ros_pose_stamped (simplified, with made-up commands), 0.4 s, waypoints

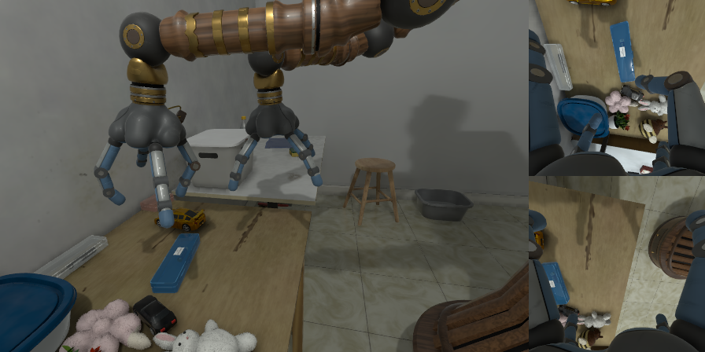R 717 0 200, -5 -7 -100, -81 59 0, 195, tips 0 -137 159, 137 0 162, 0 137 162, -137 0 162. L 933 223 223, 16 3 -99, -70 -71 -13, 95, tips 0 57 179, 145 0 158, 0 -58 179, -145 0 158. Camera 579 644 433, 24 -91 -35, -97 -24 -4
right_pose: {position: {x: 0.7169, y: -0.0001, z: 0.1997}, orientation: {x: 0.451, y: -0.891, z: 0.020, w: 0.038}}
right_gripper: {position: 0.1954}
right_thumb: {thumb_x: 0.0000, thumb_y: -0.1365, thumb_z: 0.1585}
right_index: {index_x: 0.1371, index_y: 0.0000, index_z: 0.1621}
right_middle: {middle_x: 0.0000, middle_y: 0.1371, middle_z: 0.1621}
right_ring: {ring_x: -0.1371, ring_y: 0.0000, ring_z: 0.1621}
left_pose: {position: {x: 0.9326, y: 0.2230, z: 0.2231}, orientation: {x: -0.921, y: 0.381, z: -0.066, w: 0.046}}
left_gripper: {position: 0.0953}
left_thumb: {thumb_x: 0.0000, thumb_y: 0.0574, thumb_z: 0.1787}
left_index: {index_x: 0.1454, index_y: 0.0000, index_z: 0.1582}
left_middle: {middle_x: 0.0000, middle_y: -0.0576, middle_z: 0.1789}
left_ring: {ring_x: -0.1454, ring_y: 0.0000, ring_z: 0.1582}

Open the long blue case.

right_pose: {position: {x: 0.7169, y: -0.0004, z: 0.0980}, orientation: {x: 0.451, y: -0.891, z: 0.020, w: 0.038}}
right_thumb: {thumb_x: 0.0000, thumb_y: -0.1364, thumb_z: 0.1586}
right_index: {index_x: 0.1378, index_y: 0.0000, index_z: 0.1610}
right_middle: {middle_x: 0.0000, middle_y: 0.1378, middle_z: 0.1610}
right_ring: {ring_x: -0.1378, ring_y: 0.0000, ring_z: 0.1610}
left_pose: {position: {x: 0.9324, y: 0.2235, z: 0.1220}, orientation: {x: -0.921, y: 0.380, z: -0.066, w: 0.046}}
left_gripper: {position: 0.0956}
left_thumb: {thumb_x: 0.0000, thumb_y: 0.0575, thumb_z: 0.1784}
left_index: {index_x: 0.1469, index_y: 0.0000, index_z: 0.1575}
left_middle: {middle_x: 0.0000, middle_y: -0.0581, middle_z: 0.1791}
left_ring: {ring_x: -0.1469, ring_y: 0.0000, ring_z: 0.1575}
